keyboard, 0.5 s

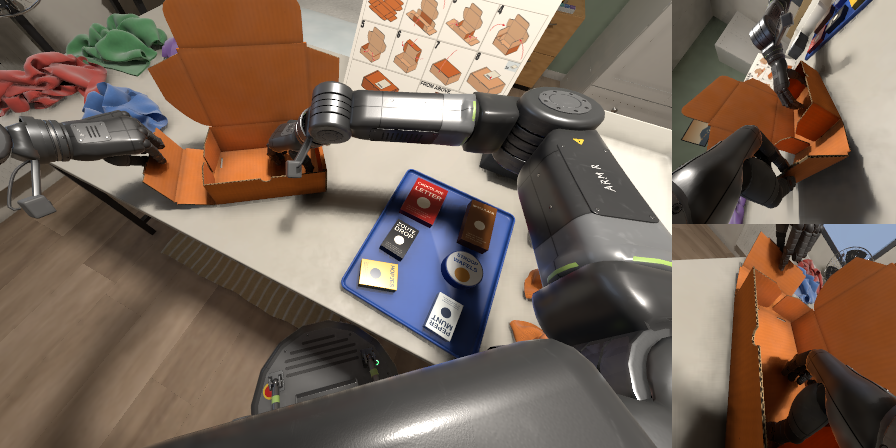R -84 447 396, 6 98 16, -90 -1 44, 68, tips 14 5 125, 20 89 125, 4 87 125, -13 89 122, -27 89 109. L -344 387 355, 7 88 46, -89 26 -37, 0, tips 15 -33 123, 18 -44 123, 6 -45 63, -10 -42 56, -22 -42 51. Base. Camera 1245, 3 88 47, 100 -4 0

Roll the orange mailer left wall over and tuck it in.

R> x16 thumb 0 4 -1 index 0 -3 0 middle 0 -1 0 L> d50 r42 w9 k7 q6 j12
